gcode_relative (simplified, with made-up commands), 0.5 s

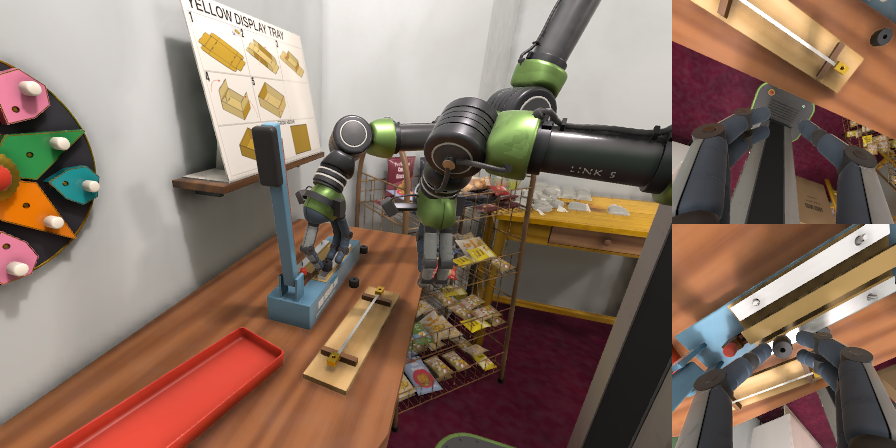R 510 66 85, -3 -6 -100, -40 -92 6, 26, tips 0 -22 145, 12 21 147, -12 21 146. L 316 107 118, 0 0 -100, 32 -95 0, 30, tips 0 24 145, 12 -23 146, -12 -23 146. Base. Camera 296 620 382, 31 -88 -35, -94 -34 2

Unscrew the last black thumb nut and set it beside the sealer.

T1 G91 G1 X1.2 Y0.8 Z0.7 A0.1 B-0.1 C-12.4 S26.4
T2 G91 G1 X0.0 Y0.0 Z0.0 A0.0 B0.0 C0.0 S29.7
